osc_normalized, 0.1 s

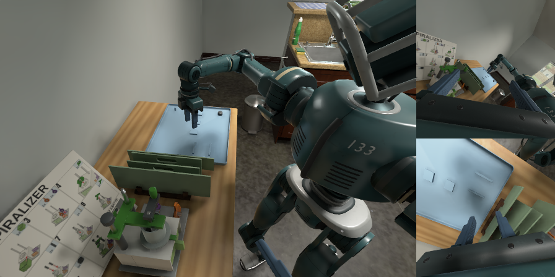R 280 -445 197, 1 1 -100, -11 99 1, 44. L 483 135 423, -7 -99 -10, -91 2 42, 110. Base. Camera 537 190 715, -35 -66 -66, -89 46 1

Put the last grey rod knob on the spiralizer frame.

[-0.126, -0.106, -0.058, -0.008, -0.004, 0.157, 0.19, 0.000, 0.000, 0.000, 0.000, 0.000, 0.000, -1.00, 0.000, 0.000, 0.000]
